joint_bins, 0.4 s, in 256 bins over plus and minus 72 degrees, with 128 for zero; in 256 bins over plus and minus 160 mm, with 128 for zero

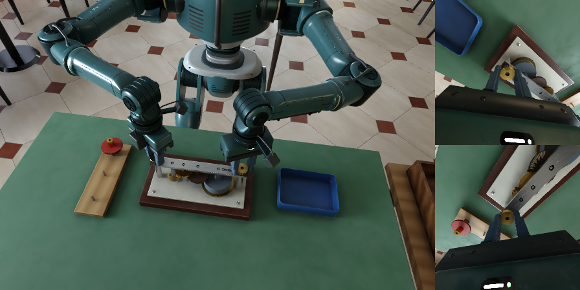R joints 85 29 -85 90 -94 93 -82, 494 -112 972, 0 0 -100, 60 80 0, 27. L joints 79 28 -75 90 -100 99 85, 496 113 973, 0 0 -100, 42 -91 0, 29. Torso joints 413. Base. Camera 924 87 1586, -62 -6 -78, -13 99 3

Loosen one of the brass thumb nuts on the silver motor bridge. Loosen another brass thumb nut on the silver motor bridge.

129 128 127 129 129 127 37 0 125 127 133 128 124 131 219 0 128 128 128 128
